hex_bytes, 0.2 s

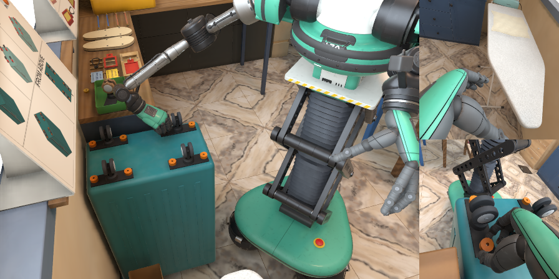R -192 835 965, 8 97 24, 94 0 -34, 12, tips 15 28 124, 15 66 125, 7 44 74, -10 40 66, -22 39 60. L 260 459 380, -67 70 -23, -51 -21 84, 96, tips 15 12 123, 21 -106 124, 4 -106 125, -13 -107 122, -28 -104 102. Base. Camera 1568, -1 68 73, 100 2 0

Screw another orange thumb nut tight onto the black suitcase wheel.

800800800800800800E3C800800800800811808800800800800800800800800800800800800800800800000800800800800800800800800800800800800800800800800800800
